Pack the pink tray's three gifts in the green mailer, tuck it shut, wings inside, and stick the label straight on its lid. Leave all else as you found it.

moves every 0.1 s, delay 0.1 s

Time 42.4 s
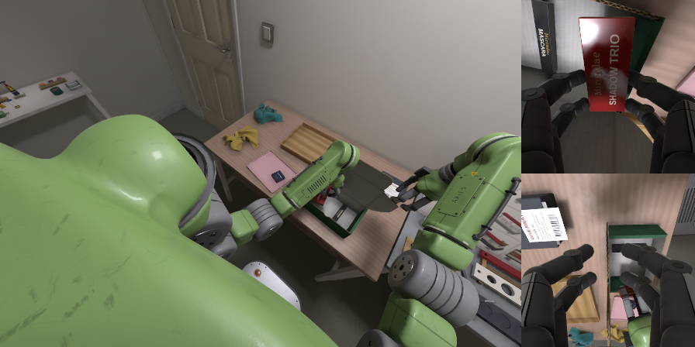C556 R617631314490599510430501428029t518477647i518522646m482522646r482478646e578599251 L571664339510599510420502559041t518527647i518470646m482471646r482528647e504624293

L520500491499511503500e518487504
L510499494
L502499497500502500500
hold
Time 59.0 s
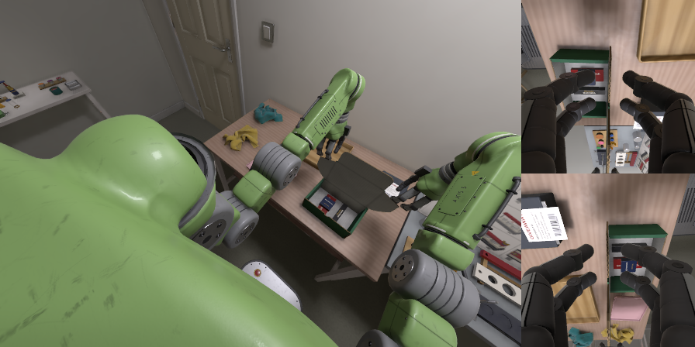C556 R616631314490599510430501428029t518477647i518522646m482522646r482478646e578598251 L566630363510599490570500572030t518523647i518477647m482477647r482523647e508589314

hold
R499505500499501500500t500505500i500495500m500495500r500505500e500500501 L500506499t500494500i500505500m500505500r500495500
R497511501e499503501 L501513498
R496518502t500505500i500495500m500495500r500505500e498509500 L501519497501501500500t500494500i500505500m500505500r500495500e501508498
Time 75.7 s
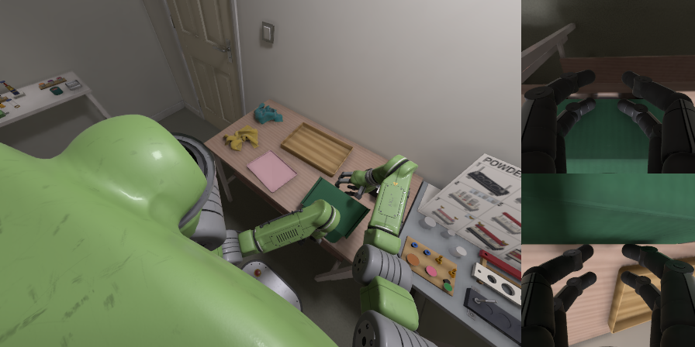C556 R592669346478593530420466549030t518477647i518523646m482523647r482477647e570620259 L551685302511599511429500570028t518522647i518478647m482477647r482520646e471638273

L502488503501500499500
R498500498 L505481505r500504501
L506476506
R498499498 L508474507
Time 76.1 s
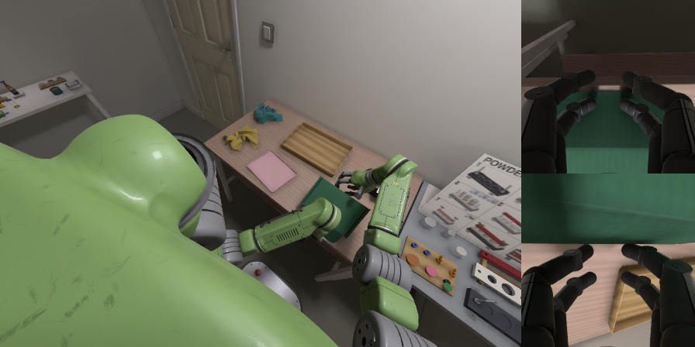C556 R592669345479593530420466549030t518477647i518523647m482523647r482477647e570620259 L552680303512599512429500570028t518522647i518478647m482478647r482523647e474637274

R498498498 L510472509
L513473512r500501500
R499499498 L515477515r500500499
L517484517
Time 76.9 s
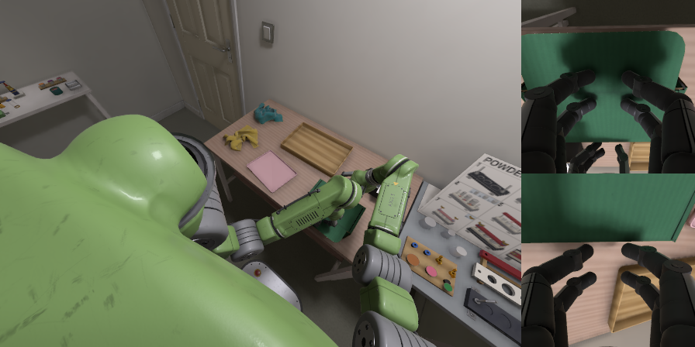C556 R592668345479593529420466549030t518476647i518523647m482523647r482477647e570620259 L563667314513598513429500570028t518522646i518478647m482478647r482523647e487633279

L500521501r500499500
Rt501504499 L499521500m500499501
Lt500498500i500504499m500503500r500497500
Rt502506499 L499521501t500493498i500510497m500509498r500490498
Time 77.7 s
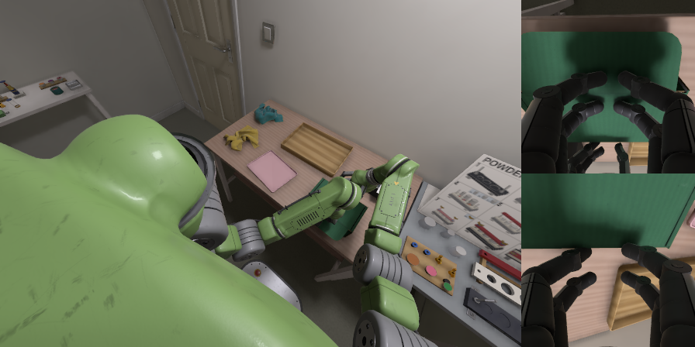C556 R593668346479593530419466548032t518475647i518523647m482523647r482477647e571620260 L565669316515598516429499570000t519512641i518497640m482495639r482507639e488634280

R496502503500497501500t502506498e499501500 L499502499498500501500t500503503i500494503m500496504r500502504e499496500
R497502504499497501500t501506498 L496495496498499501500t499505504i500491505m500493505r500505505
R498501503 L490490490498499501500t499507504i500491504m500492504r500507504
R499501501t500502500 L484489482499498501500t500507503i500492503m500492503r500507503
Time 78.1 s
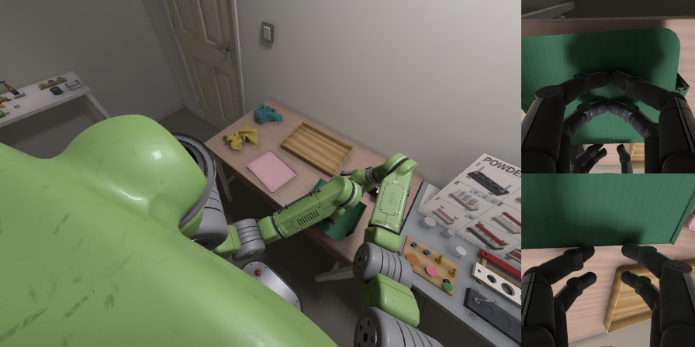C556 R591669347477593528418466545027t520481645i518523647m482523647r482477647e571619261 L563668314514598514428500570006t518512644i518491643m482490643r482510643e486632279

R500499500t499497501 L479493476499498501500t500510503i500489503m500489503r500511503
Rt499496502 L479498476t500509502
Ri500500499e499494499 L488501486t500508501
Lt500503500
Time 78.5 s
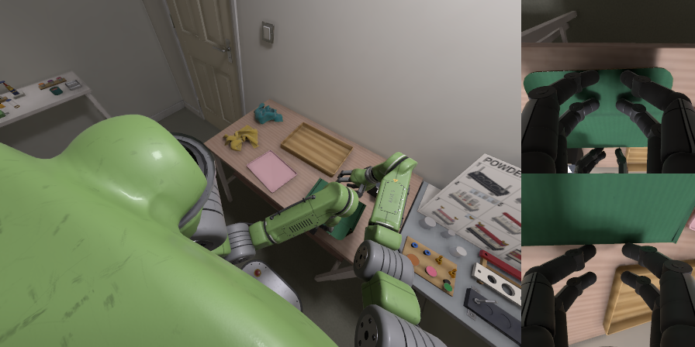C556 R592669347477593528418466545029t519478646i518523647m482523647r482477647e571618261 L555666305512598513427500568027t518523647i518480646m482480646r482520646e479632275

Rt500499500 L500500499t500499500
hold
Lt500497500
hold
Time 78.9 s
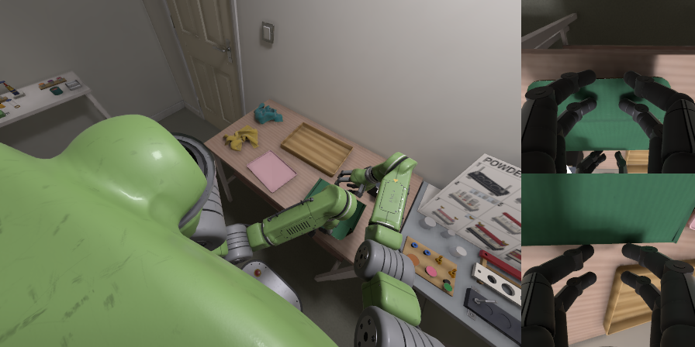C556 R592669347477593528418466546030t519477647i518523646m482523647r482477647e571618261 L555666305512598513427500568029t518524647i518479647m482479646r482521646e479632275

Lt500498500
R497498501500497500500 L498499495500497500500
R493496503501494499500 L497500490500493500500
R493497503501494499500 L497502488500494500500t500501500
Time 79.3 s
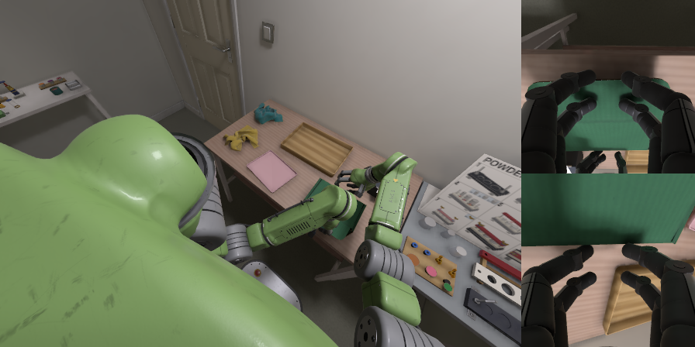C556 R591668348476593528416466543030t519477647i518523646m482523647r482477647e571617262 L555666304512598513425500566027t518521647i518479647m482479646r482521646e478632275

R495501499 L496505489
R498503498 L496510492500499500500r500501500
R499504498 L497516495
Ri500500501 L499520497
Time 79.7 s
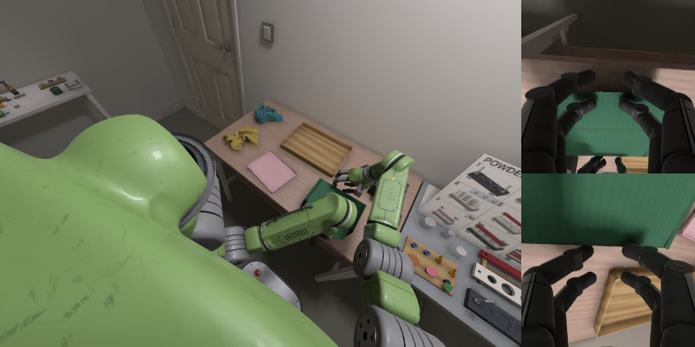C556 R590669348476593528414466539030t519477647i518523646m482523647r482477647e571617262 L554669300511598514422500563027t518522647i518479647m482479646r482522646e476634274

L499521499m500499500
Ri500499501 L499522500
L499524500
Ri500499501 L500523500m500498501
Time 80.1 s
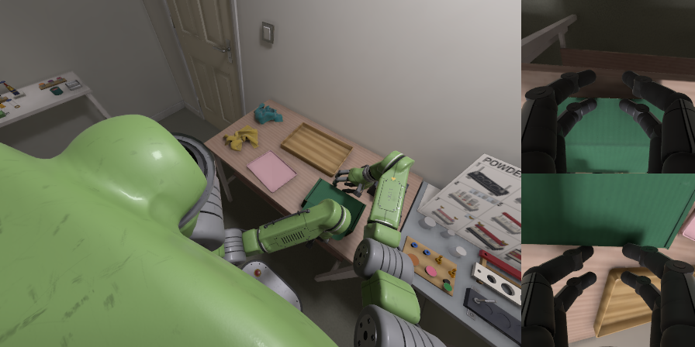C556 R590669348476593528415466539031t519477647i518523646m482523647r482477647e571617262 L553678300511598514422500563028t518522647i518479647m482479646r482522646e474637274

L500520500
L500511500
L500504500r500500501
L500500500
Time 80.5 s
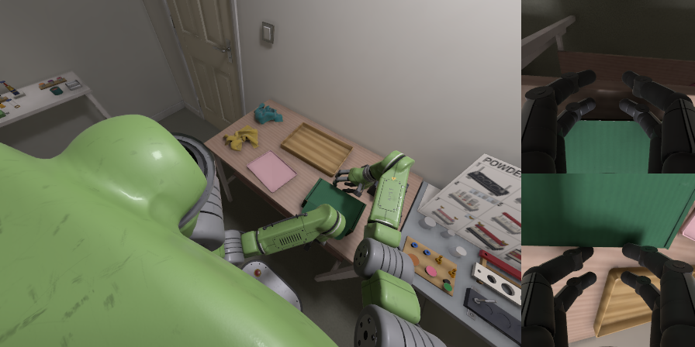C556 R590669348476593528415466539031t519477647i518524647m482523647r482477647e571617262 L553685300511598514422500563028t518522647i518479647m482477647r482522646e473639274

hold
Rt499500500
L500496500m500501500
L501490501
Ri500498500 L502485501
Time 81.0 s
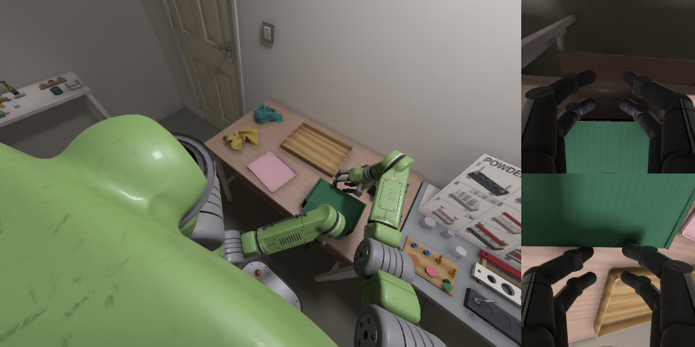C556 R590669349476593528415466539031t518477647i518524647m482523647r482477647e571617262 L553683300511598514422500563028t518522647i518479647m482477647r482522647e473638274

Rt501500500 L502482502r500500499
L503481504500499500500
R498503497 L505481506r500499499
R498503497t501502499 L508481510
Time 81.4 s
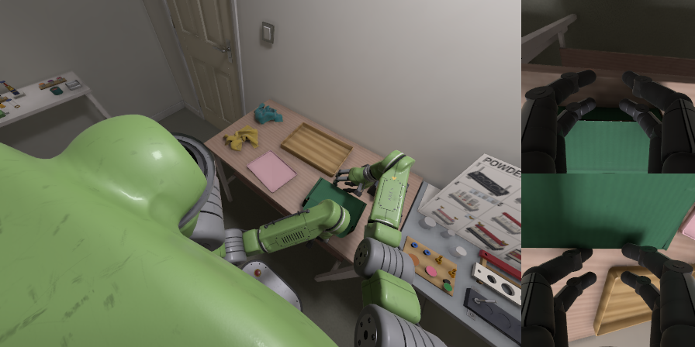C556 R590668349476593528415466539031t518475647i518523647m482523647r482477647e571617262 L554676301511598514422500562028t518522647i518479647m482478647r482522646e476636274

R498503497 L511482513
Rt501503499 L511485514m500501500
L510488513
Rt501503499 L507492509r500500501
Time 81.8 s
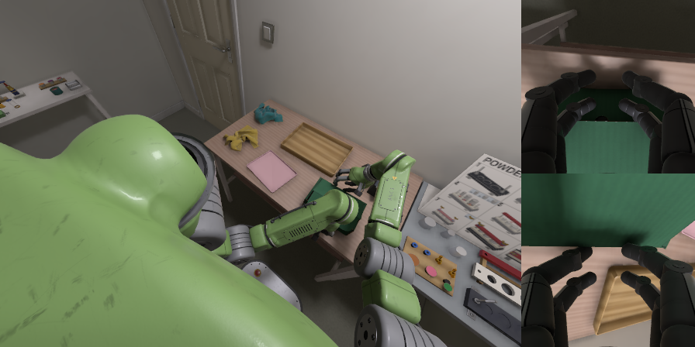C556 R590668349476593528415466539031t519476647i518523646m482523647r482477647e571617262 L558670306511598514422500562028t518522647i518479647m482478647r482521646e482634276

Rt501503499
Rt500503499 Lr500501501
Rt500503499 L500499501
Ri500498501
R498504497t500503499 L503497504
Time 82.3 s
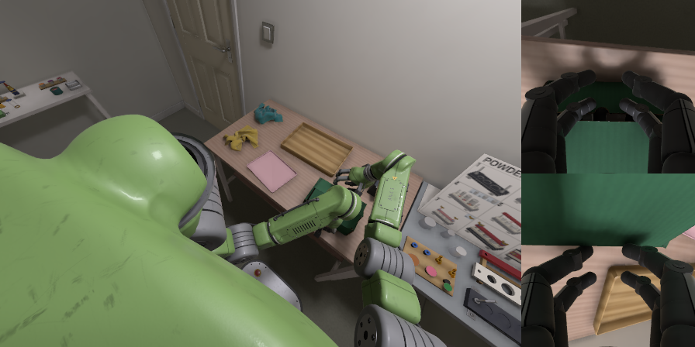C556 R590668349476593528415466539031t519477646i518523646m482523647r482477647e571617262 L559669307511598514421500562028t518522647i518479647m482478647r482522647e483634277

R498503498 L507495509m500501499r500500499
R499502498 L512494514
R499501498 L514496517
Rt500502500 L513501516501500499500
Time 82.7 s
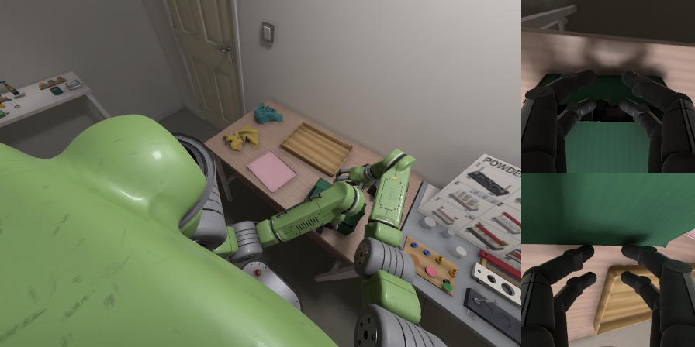C556 R590667349476593528415466539029t519478646i518523647m482523647r482477647e571617262 L563667311511598514421500562028t518522647i518479647m482479646r482522646e489632279

Rt500501500 L510508513502500498500
L505513507r500499500
Rt499500500 L501514502501500499500m500499501
Rt500499500 L500510500
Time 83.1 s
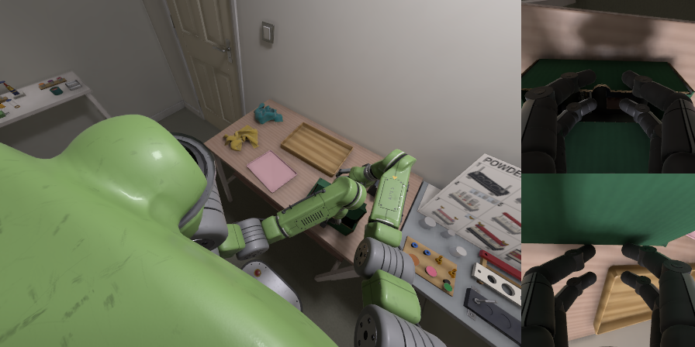C556 R590667349476593528415466539028t519479646i518523647m482523647r482477647e571617262 L566671316512598516421500562028t518522647i518479647m482479646r482522646e490634280

Ri500498499 L500505499
Rt500499501
Rt500499501i500499499
Lr500500501
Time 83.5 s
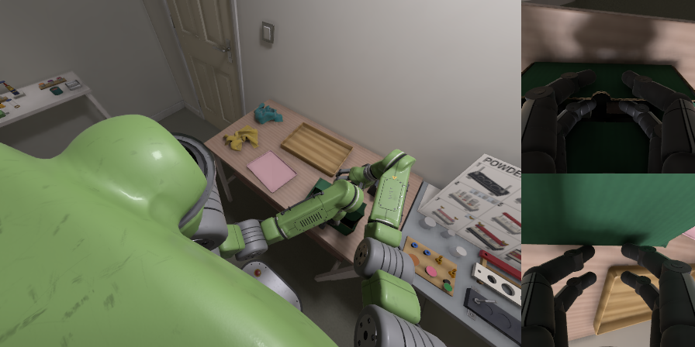C556 R590667349476593528415466539029t518478647i518523647m482523647r482477647e571617262 L566673315513598516421500562028t518522647i518479647m482478647r482522646e489635280

R500496500499501501500t500499500
R500488501498503501500
R500478494496506502500t500499500i500501500
R498471482495508503500i500501500
R496470471494509504500
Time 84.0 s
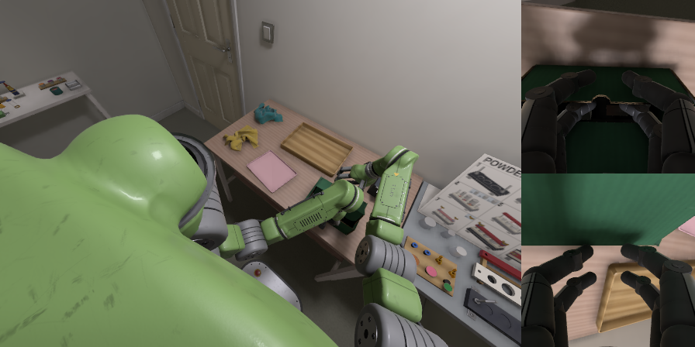C556 R590661347475594525418466546030t518477647i518522646m482523647r482477647e571615262 L566673315513598516421500562028t518522647i518479647m482478647r482522647e489634279

R494473465494509504500
R493487470495506503500t500501500 L499501499m500501499r500500499
R491504480497502502500 L500502500500499500500
R492513487 L500504500
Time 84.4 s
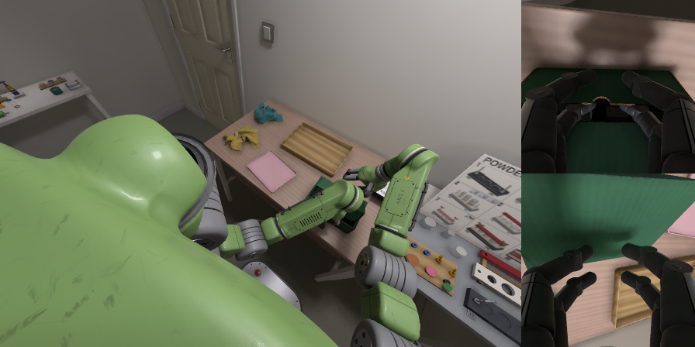C556 R587654335474594522425466557030t518477647i518523646m482523647r482477647e569619256 L566673316513598516421500562028t518522647i518479647m482478646r482522647e489635280

R493514491499500501500 L500504500
R494512493t501497501 L501501500
Rt501496501 Lm500499501
Rt501495501
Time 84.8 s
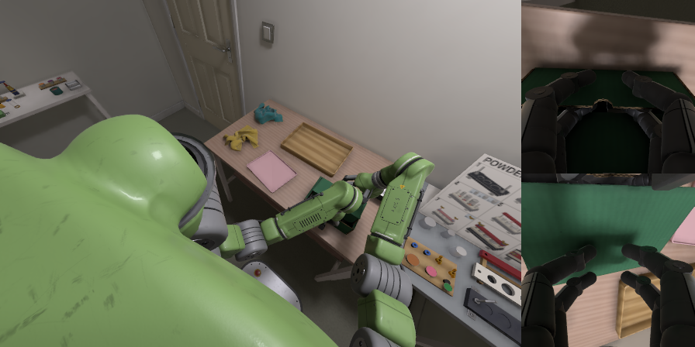C556 R585658332473594521425466557027t518480646i518523646m482523647r482477647e568621253 L566675315512598516421500561028t518522647i518479647m482479646r482522646e489635280

Rt501495501
Rt501495501 Lm500499500
Rt501495502
R499503499500501500500t500495502 L499496499
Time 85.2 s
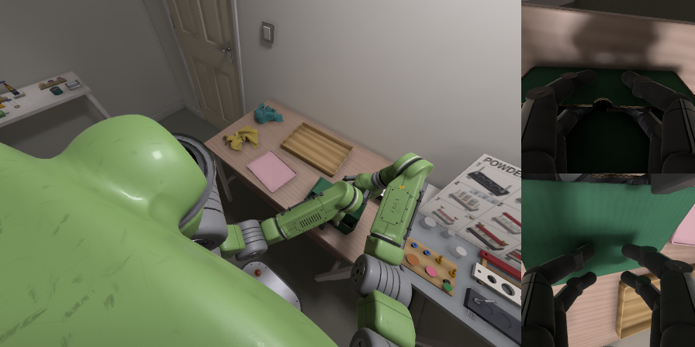C556 R585658332473594521425466557028t519479646i518523646m482523647r482477647e568621253 L567675315512598516421500561028t518522647i518479647m482478647r482522646e489635280

R499505500500502500500t500494502 L498493498500501499500
R499505500 L497489497501501499500
R499504499 L497485497502501499500
R499504498 L496481496503500497500
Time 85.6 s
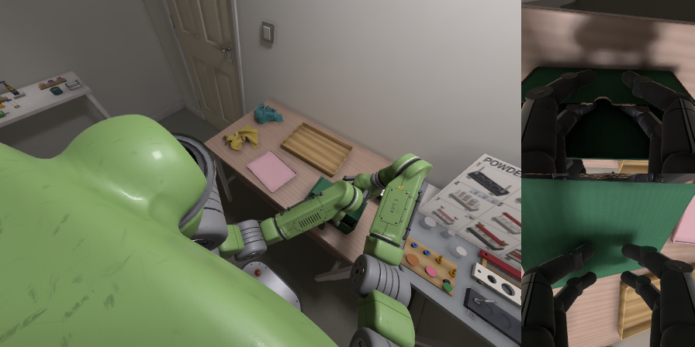C556 R585659332473594521426466558030t519477647i518523646m482523647r482477647e568622253 L566672315513598517422500562028t518522647i518479647m482477647r482522646e488634279

R498505498501500499500 L493479494505500496500
R497505497 L486481490507500495500
R497504497 L479484485508500493500m500501499
R498498498 L472491487509500493500m500501500
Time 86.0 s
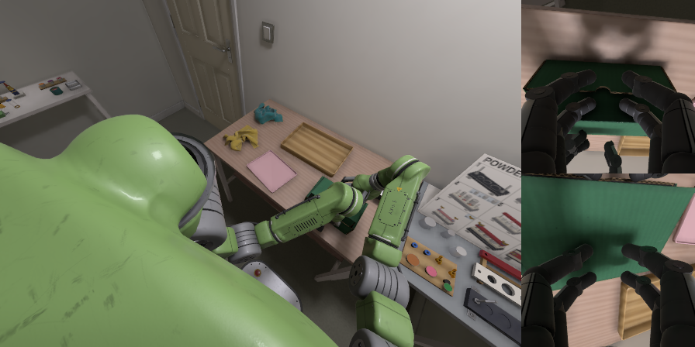C556 R585660331474594521426466558032t519475647i518523646m482523647r482477647e567623252 L562664312520595525422500562028t518522647i518479647m482478647r482522646e479635275

R499493499t500499500 L469497494509500493500
Rt500502500 L478499498506499496500
R500497500t500503499
Rt500503499
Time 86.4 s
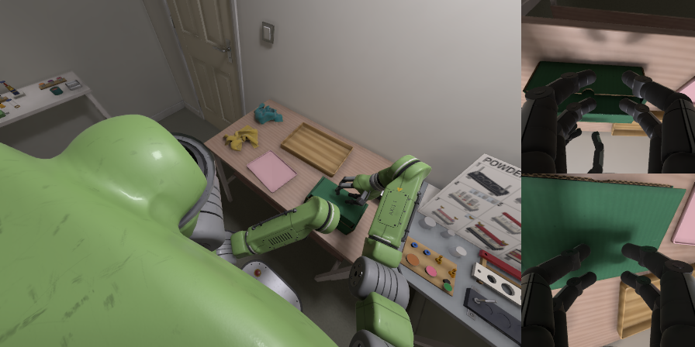C556 R585659331474594522426466558032t519474647i518523646m482523647r482477647e568622252 L553662310528590535422500562028t518522647i518479647m482478647r482522646e467637272

hold
L500500499
hold
hold
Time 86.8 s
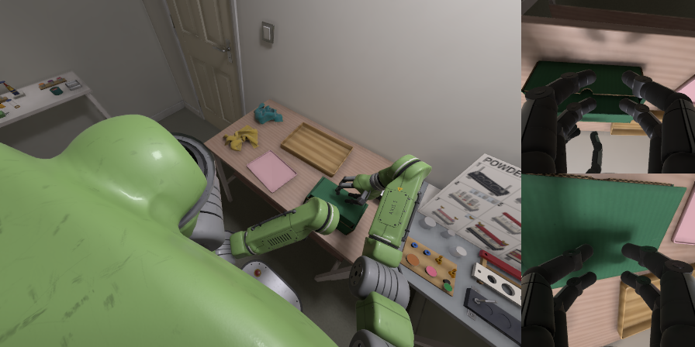C556 R585659331474594522426466558030t519477647i518523646m482523647r482477647e567622252 L552662310527590534422500562028t518522647i518479647m482478647r482522646e467637272

R498499498 L499500498
hold
hold
hold
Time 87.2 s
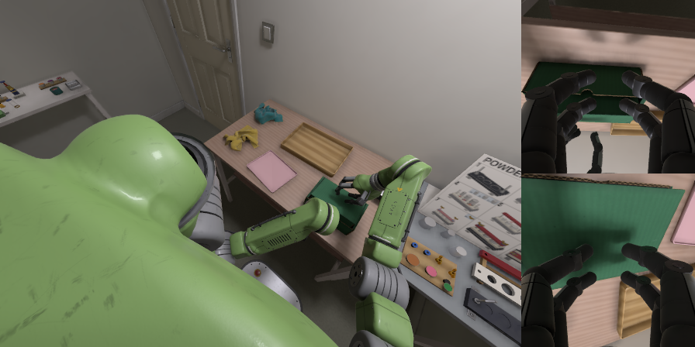C556 R585658331474594522426466558030t519477647i518523646m482523647r482477647e567622252 L552662309527590534422500562028t518522647i518479647m482478647r482522646e467637272

R505494495t500495500i500505500m500505500r500494500 L495499505501501499500t500504500i500495500m500495500r500505500
R511488489501500499500t500490500i500511500m500511500r500489500 L489499512501501498500t500510500i500489500m500489500r500510500
R519485480503501496500t500485500i500516500m500516500r500484500 L480500522502501497500t500515500i500484500m500484500r500515500
R526487473504502492500t500483500i500518500m500518500r500482500 L474500531503501497500t500517500i500482500m500482500r500518500
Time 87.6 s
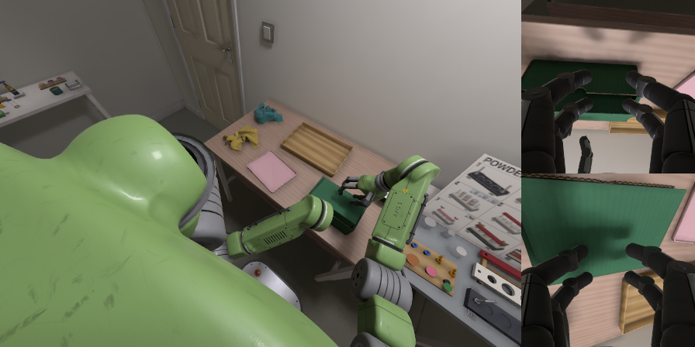C556 R589655327477594524426467558049t519467647i518532647m482532647r482468647e568622249 L548662315530589535422501563046t518532647i518469647m482469647r482531646e462637270

R529494470506503487500t500482500i500518500m500518500r500481500 L469500536504501496500t500517500i500482500m500482500r500519500
R528502469507503484500t500482500i500518500m500518500r500481500 L468500539504501496500t500517500i500481500m500482500r500519500
R528505469508504483500t500483500i500518500m500518500r500482500 L468502542505501496500t500518500i500481500m500482500r500518500
R528505470508504482500t500484500i500519500m500519500r500482500 L472505543505501496500t500518500i500481500m500481500r500518500
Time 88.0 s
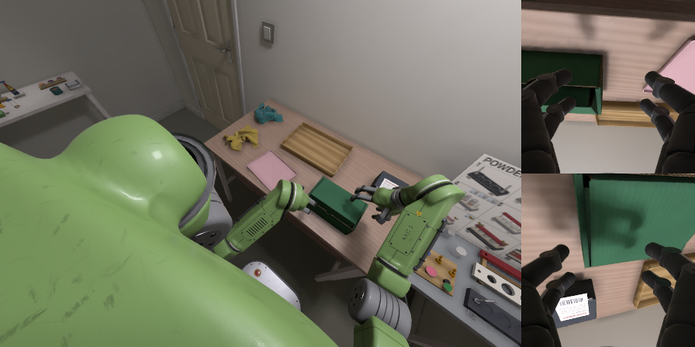C556 R603654315498594535422477559095t519444647i518555647m482555647r482445647e564630236 L535662332536585539424502565092t518554647i518446647m482447647r482554647e457638263

R527506470508504482500t500483500i500518500m500518500r500482500 L482514544505501496500t500515500i500482499m500482499r500518500
R527507470508504482500t500489500i500513499m500513499r500487499 L495521544505501496500t500513499i500486499m500485499r500515499
R528508470508504482500t500493499 L506524540504501496500t500509499
R526511471507504483500 L512524533503501497500r500503500
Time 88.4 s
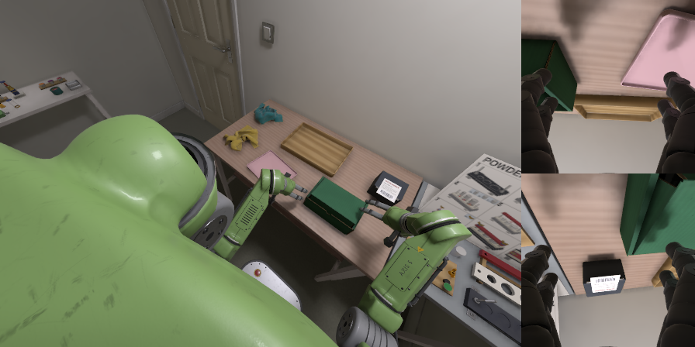C556 R616657302524586545421490561126t519427647i518573646m482573647r482427647e556638222 L532670350542580543425503567126t518573646i518427646m482426646r482573646e463640263

R517522476506503487500i500501500 L516521526t500501500
R507533483504502491500 L517517520502500499500
R500538490502501495500 L516513514
R495537496 L513509510
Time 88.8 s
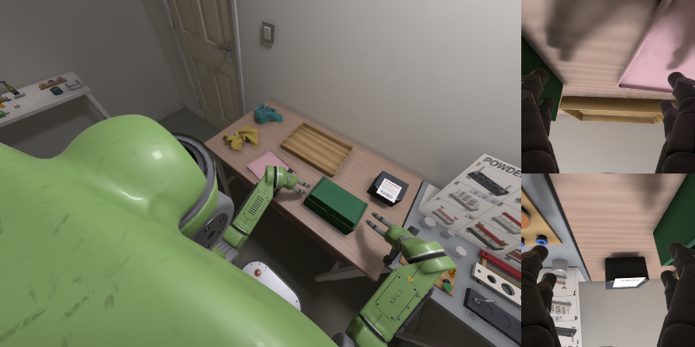C556 R621669295537579549422497563126t519426646i518574646m482573647r482426646e547642211 L539678360543578544426503567126t518574646i518426646m482426646r482574647e468642270

R494531499 L507505505
R495523499
R497512498
L500499499
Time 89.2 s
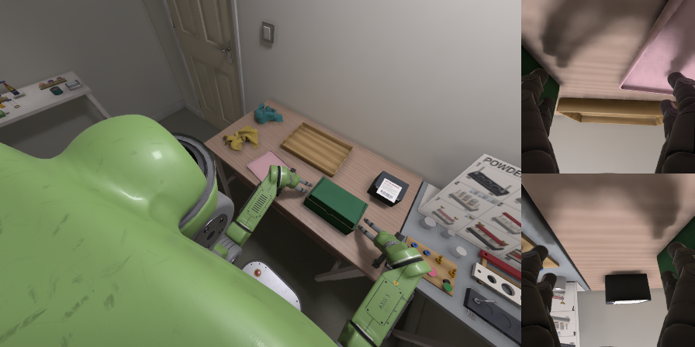C556 R619679295537579549422497563126t519426646i518574646m482573647r482426646e544643208 L540679361543578545426503567126t518574646i518426646m482426646r482574647e469643271

hold
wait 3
R500499500
R500500500 L500499500
R500500500
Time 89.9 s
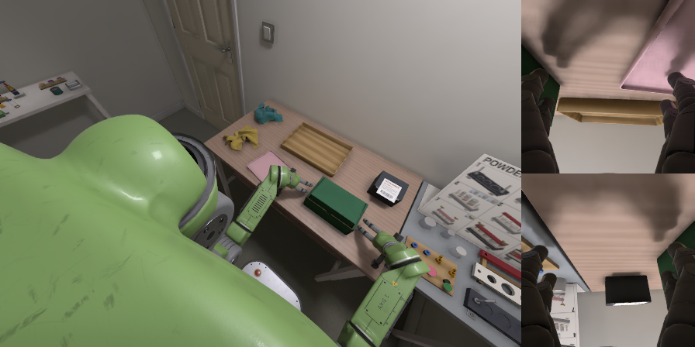C556 R619679295537579549422497563126t519426646i518574646m482573647r482426646e544643208 L541679362543578545426503567126t518574646i518426646m482426646r482574647e469643272

hold
hold
hold
R496499502 L503499496
R492499505 L507499494
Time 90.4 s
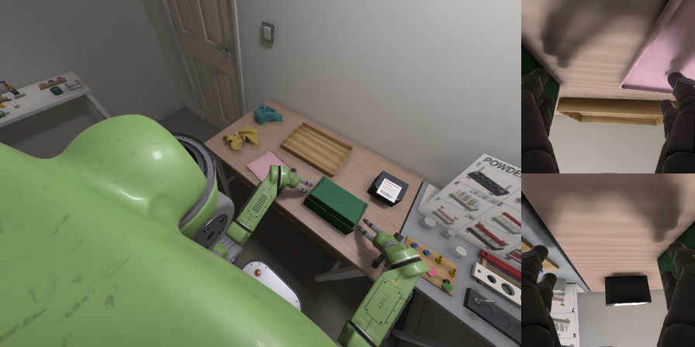C556 R619680295537579549422497563126t519426646i518574646m482573647r482426646e544643208 L541679362543578545426503567126t518574646i518426646m482426646r482574647e469643272

R491499506 L508500493
R492499506 L507500493
hold
R497500501
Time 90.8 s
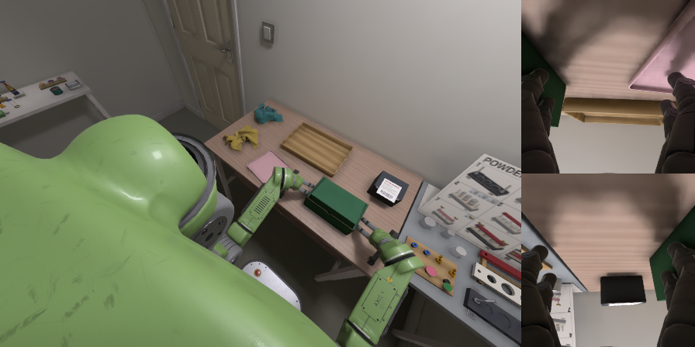C556 R616679298537579549423497563126t519426646i518572647m482571647r482426646e544643208 L544679359543578545426503567126t518574646i518428647m482428647r482574647e469643272

Ri500503499m500503499 Li500497499
Ri500504499m500504499 L501500499m500497499
Rm500505498 Li500496499
R497500502i500505498m500506498 L502500497i500495499m500496498
R495500503500500500500i500505498 L504500495m500495498
Ri500507497m500507497 Li500493497
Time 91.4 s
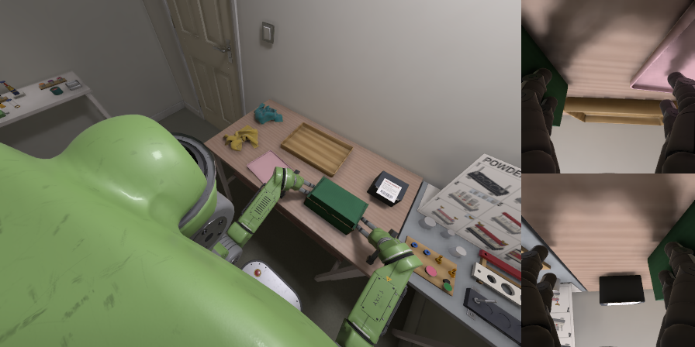C556 R616679298537579549423497563126t519426646i518570648m482569648r482426646e545643208 L545679359543578545426503567126t518574646i518431649m482430648r482574647e469643272

Ri500509496m500510496 Li500490496m500491497
R497501501500500500500i500511495m500512495 Li500488495m500489496
Ri500512495m500513495 Li500487494m500488495
Ri500514495m500514495 Li500486494m500487495
Ri500515494m500515494 L502500497499501501500i500485493m500486494
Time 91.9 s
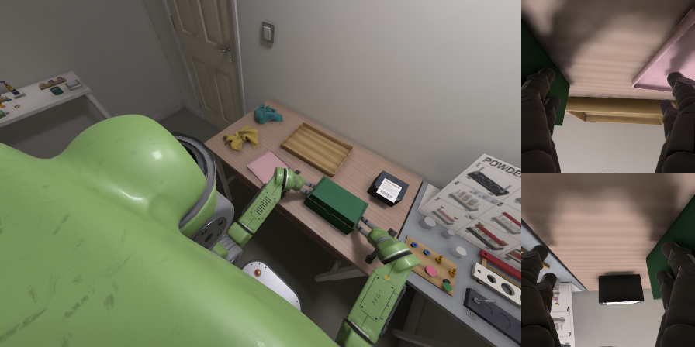C556 R615679298538578549423497564126t519426646i518568648m482568649r482426646e544644208 L545679359543578545426503567125t518574647i518432649m482432649r482574647e469643272

R497498502498500502500i500515494m500516493 L502497497497501502500i500484493m500485494
R497494503495500505500i500516493 L502494497495500504500i500483492m500484493
R497490503492499508500m500517492 L503490498492500507500i500482492m500483492
R498488503489499510500i500517492 L504488498488501510500i500481492m500483492
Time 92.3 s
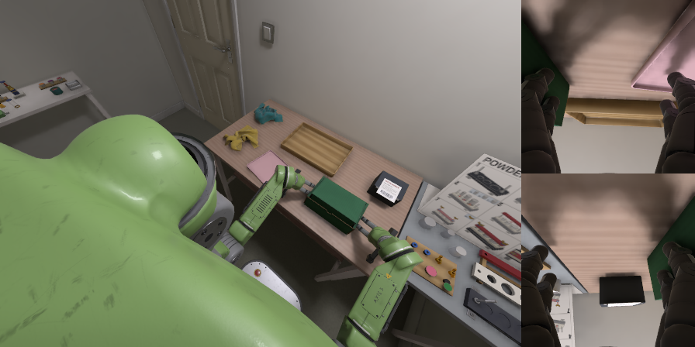C556 R615678298535582545423497564126t519426646i518569648m482570649r482426646e548643212 L545678359539582541425502566126t518574647i518431648m482431649r482574647e473642276

R498488503487499512500i500518491m500518491 L504487498486501511500i500481492m500482492
R497487504486500513500i500518491m500519490 L504487498485500511500i500481491m500482492
R497487504486500514500i500519491m500520490 L505487498484500512500i500481491m500482492
R496488504486499514500i500519491 L505488498484500512500m500482491
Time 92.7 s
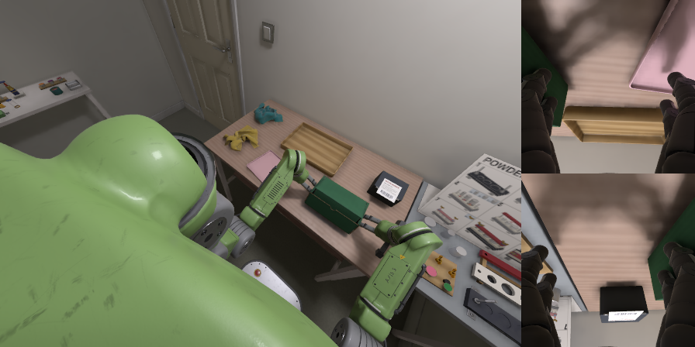C556 R616674298521594528424498565126t519426646i518570648m482570648r482426646e558638225 L544673359525594525425502566126t518574646i518429648m482428648r482574647e483637289

R496489504486499514500i500520491m500520491 L505488497484500512500i500481490
R496490505486500514500m500521490e515487520 L505489496484500512500i500481490e526472530
R496490505486500514500i500520490m500521490 L505491497484501511500i500480489m500482490
R497491506486500515500 L505492497485501511500i500478489m500480490
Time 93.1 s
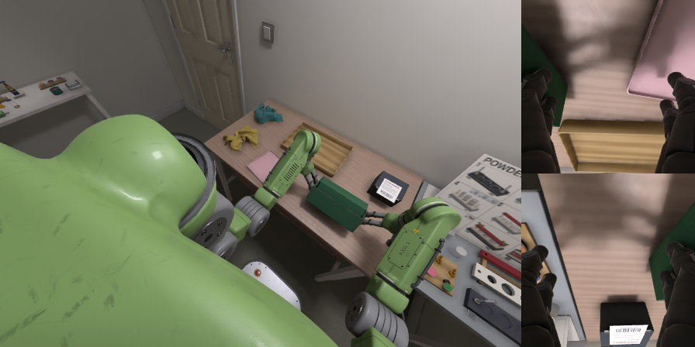C556 R616671297504600508424498565126t519426646i518572648m482572647r482426646e568630237 L544670359506600504424502565126t518574646i518430648m482429648r482574647e494627301

R496492505488500513500m500520489 L505493496486500509500
R495494504491500510500i500520489m500520489 L506494495489500507500i500478489m500479490
R494496504495500507500e508489511 L505496495493500504500i500478489e512481512
Ri500522489m500522489e504498507 L504497494495500502500m500480489e507486506
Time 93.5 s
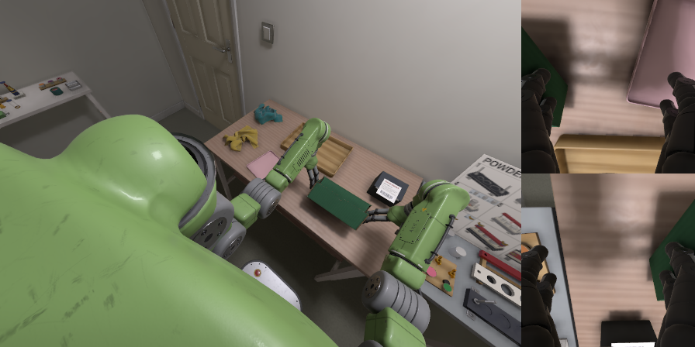C556 R616669297489599490425498566126t519426646i518571648m482572647r482426646e575621245 L544668359492599488424502565126t518574646i518428647m482428647r482574647e500617308

R493497503500500503500m500522488 Li500478488
R493498503i500523488m500522488 Lm500479489
Rm500522488 L504499494i500477487
Li500476487
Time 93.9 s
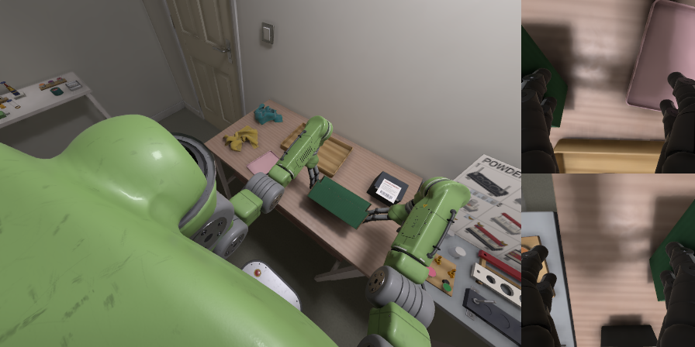C556 R616669298487598489425498566126t519426646i518572648m482573647r482426646e576621246 L544668359491599486424502565126t518574646i518428647m482428647r482574647e501616309

R494498503502499501500i500523487m500523488 L504499494499500498500m500478488
R494499502505499498500 L503500494502500496500
R494500501509500495500i500523487e488513486 L502501494506500492500i500476487m500478488
R492503500512500492500e483521481 L501503493510500489500e492512490
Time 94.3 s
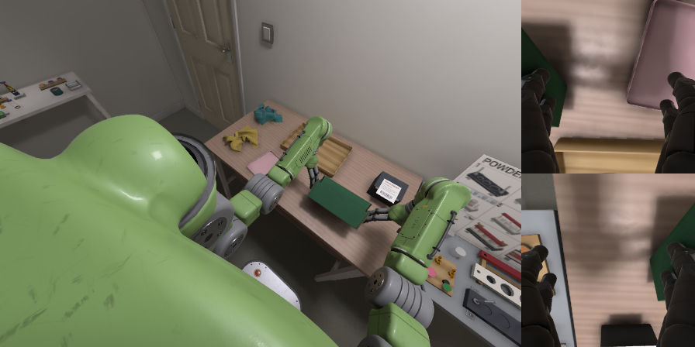C556 R616669297490599492425498566126t519426646i518574646m482574647r482426646e573624242 L544669359493599489424502565126t518574646i518427647m482427647r482574647e498619306

R492504500514499490500 L501503493512500487500i500477487
R492505500515499489500 L501505492514500486500
R492506501516499489500 L502507492514500486500
R492508502515499489500i500520489 L503508493514501486500
